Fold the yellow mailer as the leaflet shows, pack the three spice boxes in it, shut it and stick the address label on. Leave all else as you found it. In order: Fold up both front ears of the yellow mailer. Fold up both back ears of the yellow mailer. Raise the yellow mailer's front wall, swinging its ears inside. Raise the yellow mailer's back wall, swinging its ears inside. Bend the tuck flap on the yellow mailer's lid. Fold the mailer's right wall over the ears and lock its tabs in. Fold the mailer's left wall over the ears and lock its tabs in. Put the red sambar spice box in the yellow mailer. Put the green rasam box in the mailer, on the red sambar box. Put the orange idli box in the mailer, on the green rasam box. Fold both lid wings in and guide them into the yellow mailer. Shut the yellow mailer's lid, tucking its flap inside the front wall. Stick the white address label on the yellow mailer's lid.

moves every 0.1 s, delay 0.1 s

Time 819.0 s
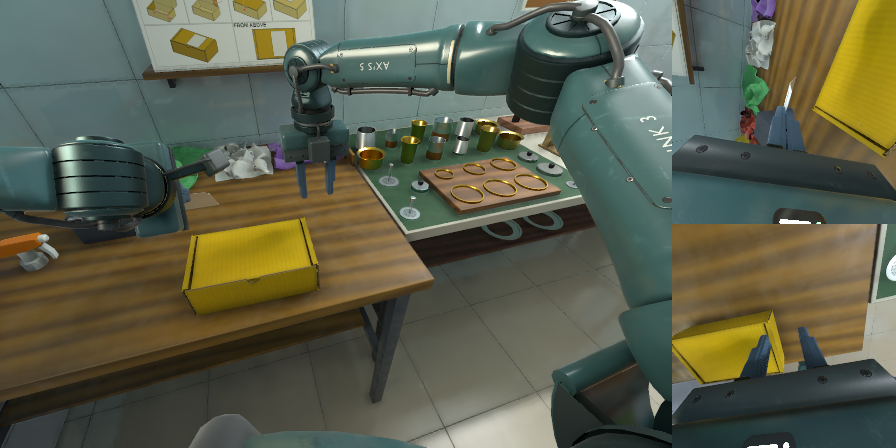C541 R490580364500600500596500528040e552517323 L438568345479560577516580442000e388514260

L550505488e532497526
L548505488501501500500e532498524
L539505490501501500500e530500520
L528503493
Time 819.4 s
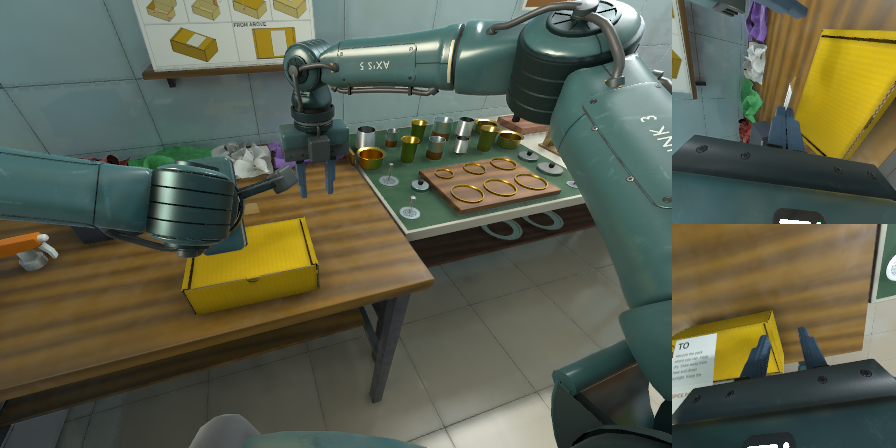C541 R490580364500600500596500528040e552517323 L458570340479558579515581444000e402512272

L515502496
L506501499
L502500500
hold
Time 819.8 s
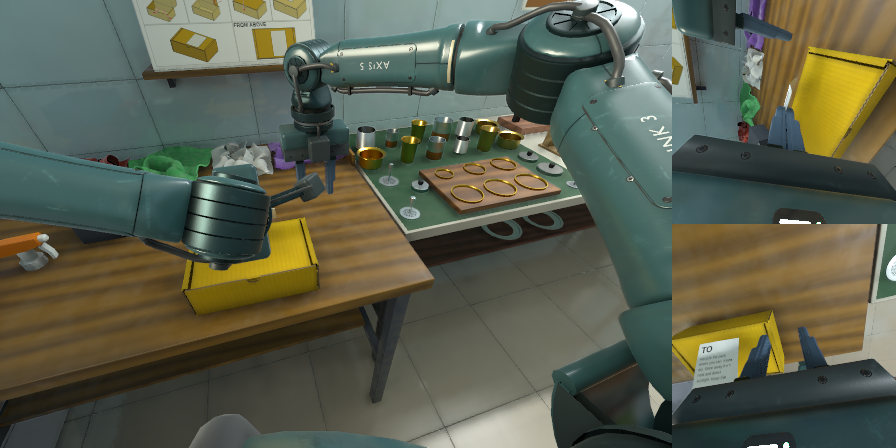C541 R490580364500600500596500528040e552517323 L464571338480558579515582444000e408513276

L500500500
hold
hold
L501506500
R499500500 L503511499
